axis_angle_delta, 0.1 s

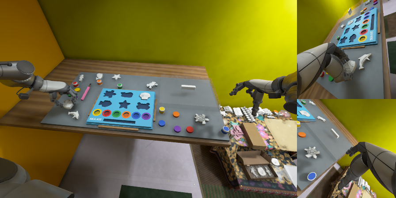R 618 -268 139, 2 1 -100, 88 48 2, 104, tips 9 -10 133, 26 112 135, 6 113 135, -11 43 71. L 467 544 60, 1 -1 -100, -75 66 -1, 39, tips 13 -19 134, 25 -75 135, 7 -74 135, -11 -46 61. Base. Head 15 46. Camera 113 22 573, 68 18 -71, 26 -96 0

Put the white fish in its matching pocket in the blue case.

right position: 0.0 0.0 0.0; rotation: 0.97 -0.24 0.04 0.1; thumb: 0.0 0.0 0.0; index: 0.0 0.0 0.0; middle: 0.0 0.0 0.0; ring: 0.0 0.0 0.0
left position: 1.4 -3.1 0.3; rotation: -0.02 -0.03 1.00 9.1; gripper: 2.4; thumb: 0.1 -1.3 -0.2; index: -0.1 0.6 -0.2; middle: 0.0 0.6 -0.2; ring: 0.0 0.0 0.0
base: 0.0 0.0 0.0
